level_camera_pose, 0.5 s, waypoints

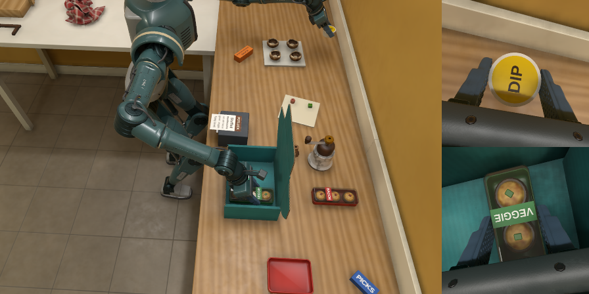R 128 1021 546, 50 86 -2, -5 0 -100, 51. L 495 920 1314, 65 76 -3, -4 -1 -100, 55. Base. Camera 1054, 1 81 59, 100 -1 0
R532755387550586498495500400051 L624730579565576497496499400055 B500500500

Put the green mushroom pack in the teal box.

R532756387549587497495500400063 L624730579565576497496499400051
